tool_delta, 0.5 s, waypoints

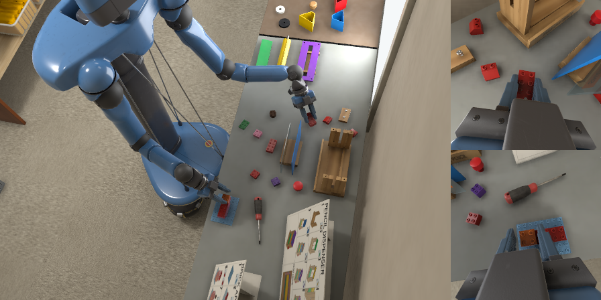R -216 1694 627, 65 74 -20, -28 -1 -96, 42. L 173 1729 1000, 29 71 -64, -91 0 -41, 30. Base. Camera 1779, -11 89 44, 99 13 0

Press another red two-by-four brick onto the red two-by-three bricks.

R427436442470500534540 L609539416501514503470 B500500500
